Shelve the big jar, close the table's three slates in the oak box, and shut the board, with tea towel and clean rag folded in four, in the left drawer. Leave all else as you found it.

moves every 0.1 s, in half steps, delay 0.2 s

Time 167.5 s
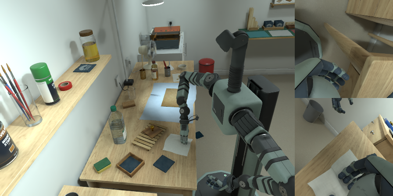C532 R540761522503600497475498403032t513518604i517562605m504563605r490558602e553689613 L557758440419500559500400500037t512485605i518436605m503436606r489435602e612681372

Rm500498500r500498500
Ri500499500
R502500501r500499500
R502498501t500495500i500504500m500504500r500506501
Rt500497500i500503500m500502500r500507500
R502496501t500494500i500506500m500506500r500511500
R502494501t500492500i500508500m500508500r500511500
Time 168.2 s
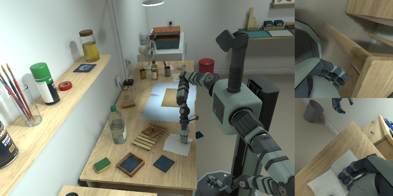C532 R540761522503600498475498403036t513515604i517563605m504564605r490560603e553689613 L557758440419500559500400500037t512485605i518436605m503436606r489435602e612681372

Rt500490500i500510500m500510500r500512500
hold
hold
hold
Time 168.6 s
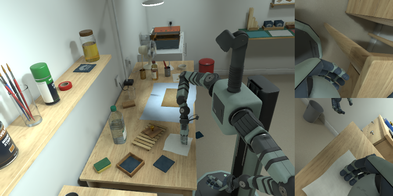C532 R540760522503600497475498403054t512506604i517573605m504573605r490573602e553688613 L557758440419500559500400500037t512485605i518436605m503436606r489435602e612681372

R495488497t500499500i500501500m500501500r500501500
R487474496t500499500m500501500r500501500
R475468488501502503500t500499500i500501500
R463468480503506504500m500501500r500501500
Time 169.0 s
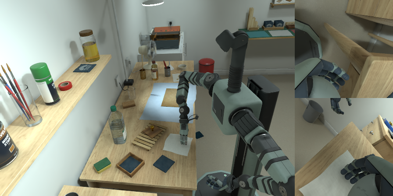C532 R538758522503600497475498403058t512504604i517575605m504575605r490575602e552687612 L557758440419500559500400500037t512485605i518436605m503436606r489435602e612681372

R454478471503512504500
R448490466504516506500
R446496465504518506500
R447496463504518506500e456514457
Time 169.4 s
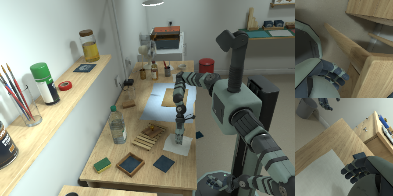C532 R528753516500600499467499405059t512503604i517575605m503575605r490576602e543687607 L557758440419500559500400500037t512485605i518436605m503436606r489435602e612681372

R447496463504518506500
R447496463504518506500
R446496465504518506500
R447496463504516506500
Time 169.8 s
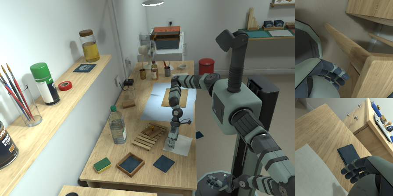C532 R516753508496600503455500411059t512503604i517575605m503575605r490576602e534689597 L557758440419500559500400500037t512485605i518436605m503436606r489435602e613681372

R447496463504518506500
R447496463504518506500e467506449
R448498466504518506500e472508447
R448496466504518506500e473502445
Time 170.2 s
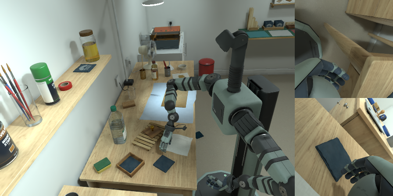C532 R503752500492599506443501418059t512503604i517575605m503575605r490576602e526689585 L557758440419500559500400500037t512485605i518436605m503436606r489435602e613681372

R446494465503518508500e475498441
R448498464503516508500e479500443
R458510471504514506500e486506451
R467522480503510504500
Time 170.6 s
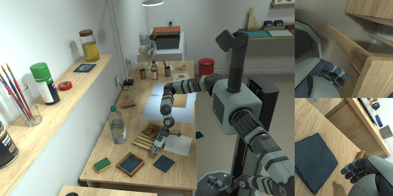C532 R491752492489599510433500426059t512503604i517575605m503575605r490576602e520689573 L557758440419500559500400500037t512485605i518436605m503436606r489435602e612681372

R485530490
R498530499499502502500
R501518503
hold
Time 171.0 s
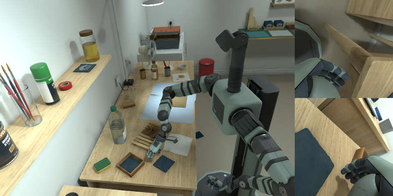C532 R487758489488599512429500429059t512503604i517575605m503575605r490576602e519692568 L557758440419500559500400500037t512485605i518436605m503436606r489435602e613681372

hold
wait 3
R501502503
R502504501
R502504501
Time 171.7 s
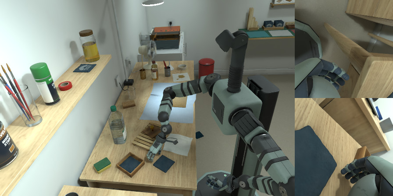C532 R487759490487598512429499429059t512503604i517575605m503575605r490576602e520692568 L557758440419500559500400500037t512485605i518436605m503436606r489435602e613681372

R502504501
R503504504
R503504504
R502504501
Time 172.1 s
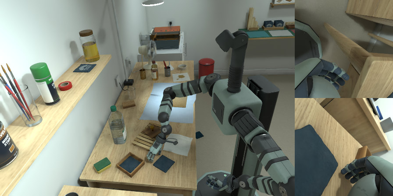C532 R487760489487598512429500430059t512503604i517575605m503575605r490576602e520693568 L557758440419500559500400500037t512485605i518436605m503436606r489435602e613681372

R502504501
R502504501
R501504503
R501504503
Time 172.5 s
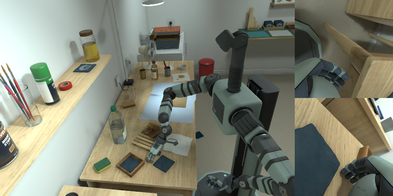C532 R487761489487598512429500429059t512503604i517575605m503575605r490576602e520693568 L557758440419500559500400500037t512485605i518436605m503436606r489435602e613681372

R501504503
R501498503
Ri501501500
hold
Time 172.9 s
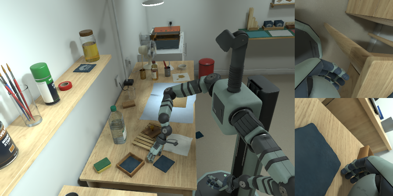C532 R487762489487598512429499429059t512503604i517575605m503575605r490576602e520693568 L557758440419500559500400500037t512485605i518436605m503436606r489435602e613681372

hold
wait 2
R505500498
R509498495
R515498492500498500500
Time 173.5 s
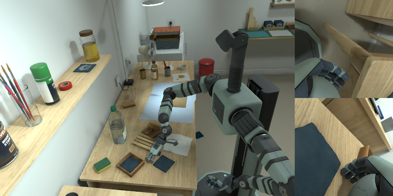C532 R487762489487598512429499430059t512503604i518576605m503575605r490576602e520693568 L557758440419500559500400500037t512485605i518436605m503436606r489435602e613681372

R517498488
R518498486500496500500
R519498484500494500500
R518498486
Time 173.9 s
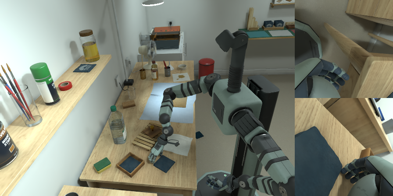C532 R490761487487598512430500429059t512503604i518576605m503575605r490576602e519694566 L557758440419500559500400500037t512485605i518436605m503436606r489435602e613681372

R518500486500496500500
R518500486500494500500
R519500484500494500500
R518500486500496500500
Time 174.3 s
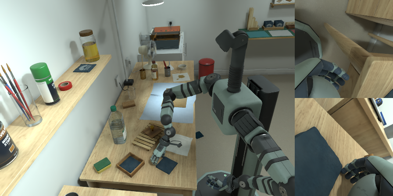C532 R493761484487598512433500426059t512503604i518576605m503575605r490576602e519694564 L557758440419500559500400500037t512485605i518436605m503436606r489435602e613681372

R519500487500496500500i499500500
R519498487500494500500t501499500
R518498486500494500500
R518500486500496500500i500499500e503512490
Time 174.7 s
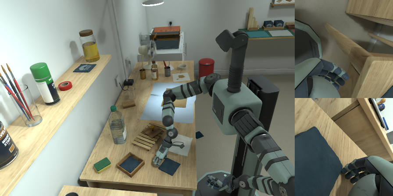C532 R497761480486598511435500424059t512503604i517576605m503575605r490576602e519694561 L557758440419500559500400500037t512485605i518436605m503436606r489435602e613681372

R519500487500496500500t501500500e503510490
R519500487500494500500
R519500489500494500500i501500500
R519500489500496500500
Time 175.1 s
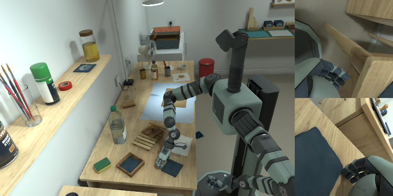C532 R500761477486598511438500421060t512503604i517575605m503575605r490576602e519695559 L557758440419500559500400500037t512485605i518436605m503436606r489435602e613681372

R519498487500496500500t502500500
R519500487500494500500
R519500489500494500500
R520500490500496500500
